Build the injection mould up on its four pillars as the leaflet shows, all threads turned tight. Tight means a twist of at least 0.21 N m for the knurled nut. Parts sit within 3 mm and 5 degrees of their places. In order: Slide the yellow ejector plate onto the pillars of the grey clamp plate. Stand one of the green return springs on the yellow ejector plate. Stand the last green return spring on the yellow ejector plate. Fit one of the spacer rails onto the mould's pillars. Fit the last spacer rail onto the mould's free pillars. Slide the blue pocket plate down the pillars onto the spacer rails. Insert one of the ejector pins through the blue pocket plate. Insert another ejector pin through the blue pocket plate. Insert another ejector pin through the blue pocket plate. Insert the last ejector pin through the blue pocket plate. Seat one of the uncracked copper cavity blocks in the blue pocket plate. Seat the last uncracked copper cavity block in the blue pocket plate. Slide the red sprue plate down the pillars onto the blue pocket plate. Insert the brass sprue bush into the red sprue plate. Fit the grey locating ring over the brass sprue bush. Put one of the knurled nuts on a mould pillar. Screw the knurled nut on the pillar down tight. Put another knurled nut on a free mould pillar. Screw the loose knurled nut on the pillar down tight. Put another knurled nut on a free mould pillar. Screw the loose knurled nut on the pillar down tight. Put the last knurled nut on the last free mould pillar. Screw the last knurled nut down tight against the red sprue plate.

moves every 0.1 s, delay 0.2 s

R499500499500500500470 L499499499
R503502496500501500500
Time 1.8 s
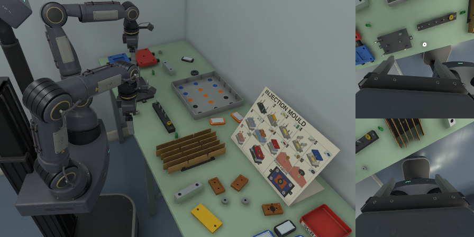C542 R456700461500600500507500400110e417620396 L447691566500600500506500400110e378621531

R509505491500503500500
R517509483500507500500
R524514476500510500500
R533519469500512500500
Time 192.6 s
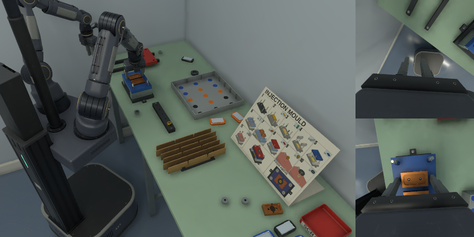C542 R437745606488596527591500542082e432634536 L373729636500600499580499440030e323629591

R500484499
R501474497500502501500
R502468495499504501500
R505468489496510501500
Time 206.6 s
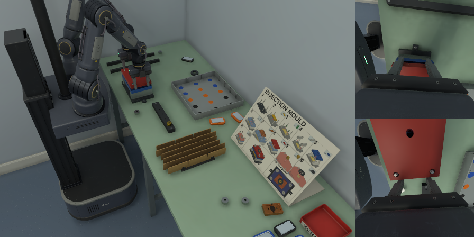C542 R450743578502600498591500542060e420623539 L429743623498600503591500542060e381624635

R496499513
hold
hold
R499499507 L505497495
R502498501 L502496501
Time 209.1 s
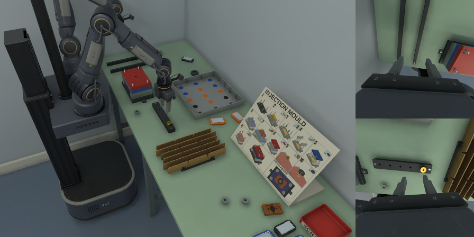C542 R485738526500600501555501416044e428625525 L413725661500600500547500412060e349622646

R504510493500506499500 L499509501
R501509497
R499507499499501500500
R499505499 L499499499
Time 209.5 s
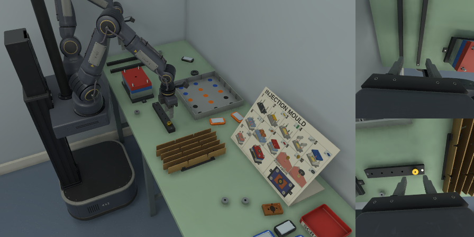C542 R489742521500600501542501409044e433627526 L413729662500600500541500409060e352623647

R500502500500500500500
hold
R499499500
hold
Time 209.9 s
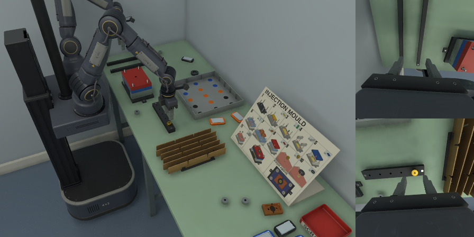C542 R489744521500600500542500409044e435628527 L412729662500600500541500409060e352623647

hold
hold
L499500500
R499499500
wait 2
R499505500
R499511500 L499499500
R500517499
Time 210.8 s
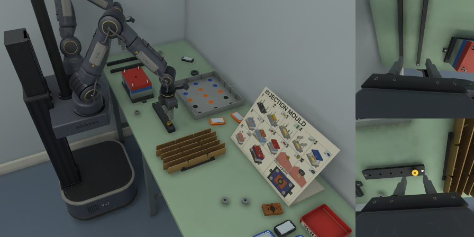C542 R489744521500600500542500409044e435628527 L412729662500600500541500409060e352623647

R500520499
R499521499
R499519500
R499516500
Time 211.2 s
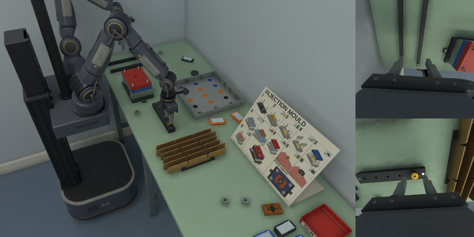C542 R489752521500600500542500409044e440631528 L412729662500600500541500409060e352623647

R499512500
R499507500
hold
hold
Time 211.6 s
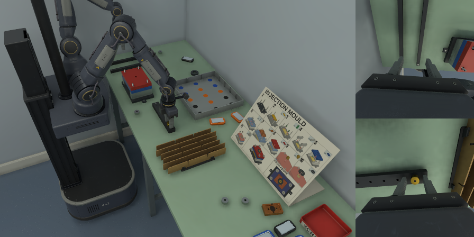C542 R489758521500600500542500409044e445635529 L412729662500600500541500409060e352623647

R499499499500500500460
R499499499500500500460
R499499499500500500460
R499499500
hold
R499499500500500500472
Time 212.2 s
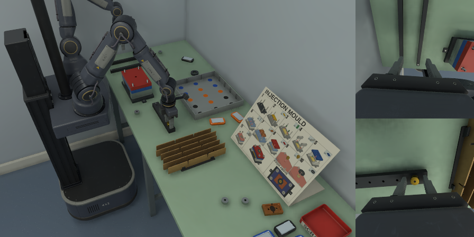C542 R489759521500600500542500409043e445635529 L412729662500600500541500409060e352623647

hold
hold
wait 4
R499491500
R499482500
